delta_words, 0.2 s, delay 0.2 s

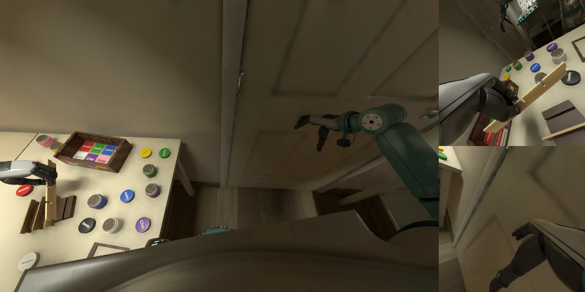R 339 480 350, 0 100 0, -44 0 90, 96, tips 15 -12 123, 21 106 124, 4 106 125. L -572 501 183, 5 100 3, -87 6 -49, 0, tips 15 -39 124, 24 -53 125, 6 -53 125. Base. Head -9 57. Camera 620, 0 84 54, 100 0 0

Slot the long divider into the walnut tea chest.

R right 0 tipaway 0 L right 5 up 5 away 59 ccw 17t501489496i499505498m500505497
